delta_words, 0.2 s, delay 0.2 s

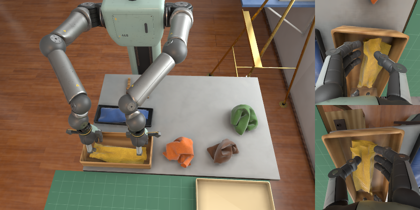R -335 1022 443, 2 100 -1, 5 1 100, 30, tips 0 -24 145, 23 23 147, 0 23 147, -23 23 147. L -114 1021 428, -1 100 -3, -5 -3 -100, 29, tips 0 24 145, 23 -23 147, 0 -23 146, -23 -23 147. Base. Camera 1870, -3 84 54, 100 4 0

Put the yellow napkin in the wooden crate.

R left 7 up 47 away 7 tipnear 4 open 1t500500500i500500500m500500500r500500500 L right 11 up 46 away 6 tipnear 4 tipleft 1 close 1t500500500i500500500m500501500r500501500 B500500500
